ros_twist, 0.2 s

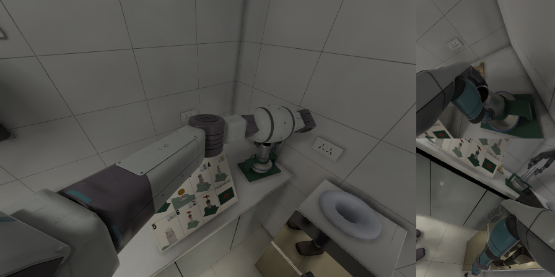R 244 -300 25, -1 0 -100, 82 58 -1, 119, tips 21 -14 152, 30 130 154, 6 130 154. L 818 -86 195, 0 1 -100, -40 -91 0, 60, tips 22 -18 153, 30 -98 154, 6 -98 154. Base. Head 18 38. Camera 109 27 755, 74 25 -62, 31 -95 0

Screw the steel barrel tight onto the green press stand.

right_twist: {linear: {x: 0.000, y: 0.000, z: 0.000}, angular: {x: 0.00, y: 0.00, z: 0.00}}
right_gripper: {position: 0.119}
right_thumb: {thumb_x: 0.000, thumb_y: 0.000, thumb_z: 0.000}
right_index: {index_x: 0.000, index_y: 0.000, index_z: 0.000}
right_middle: {middle_x: 0.000, middle_y: 0.000, middle_z: 0.000}
left_twist: {linear: {x: 0.000, y: 0.000, z: 0.000}, angular: {x: 0.00, y: 0.00, z: 0.00}}
left_gripper: {position: 0.048}
left_thumb: {thumb_x: 0.000, thumb_y: -0.030, thumb_z: 0.000}
left_index: {index_x: 0.000, index_y: 0.031, index_z: 0.000}
left_middle: {middle_x: 0.003, middle_y: 0.035, middle_z: 0.000}
cmd_vel: {linear: {x: 0.000, y: 0.000}, angular: {z: 0.00}}
head: {pan: 0.00, tilt: 0.00}
